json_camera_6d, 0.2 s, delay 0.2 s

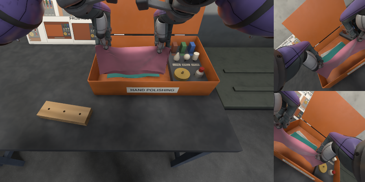R 67 -138 390, 0 58 82, -7 -81 58, 0, tips 15 33 124, 20 46 124, 4 45 124, -13 47 122. L -92 -145 383, 0 58 82, -11 81 -57, 0, tips 15 -35 124, 22 -48 125, 4 -47 123, -12 -47 122. Base. Head 0 54. Camera 439, 0 -59 -81
{"right": {"position": [0.067, -0.138, 0.390], "rotation": [-0.998, 0.058, -0.038, -0.069, -0.814, 0.577], "gripper": 0.000, "thumb": [0.015, 0.033, 0.124], "index": [0.020, 0.046, 0.124], "middle": [0.004, 0.045, 0.124], "ring": [-0.013, 0.047, 0.122]}, "left": {"position": [-0.092, -0.145, 0.383], "rotation": [0.994, 0.090, -0.061, -0.109, 0.813, -0.573], "gripper": 0.000, "thumb": [0.015, -0.035, 0.124], "index": [0.022, -0.048, 0.125], "middle": [0.004, -0.047, 0.123], "ring": [-0.012, -0.047, 0.122]}, "base": [0.000, 0.000, 0.000], "head": [0.000, 0.943]}

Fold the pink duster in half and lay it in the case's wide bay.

{"right": {"position": [0.064, -0.115, 0.425], "rotation": [-0.998, 0.057, -0.038, -0.069, -0.809, 0.583], "gripper": 0.000, "thumb": [0.017, 0.050, 0.118], "index": [0.019, 0.038, 0.121], "middle": [0.005, 0.041, 0.122], "ring": [-0.013, 0.047, 0.122]}, "left": {"position": [-0.095, -0.122, 0.417], "rotation": [0.994, 0.089, -0.062, -0.109, 0.808, -0.579], "gripper": 0.000, "thumb": [0.017, -0.050, 0.119], "index": [0.020, -0.037, 0.120], "middle": [0.004, -0.047, 0.122], "ring": [-0.012, -0.047, 0.122]}, "base": [0.000, 0.000, 0.000], "head": [-0.001, 0.942]}
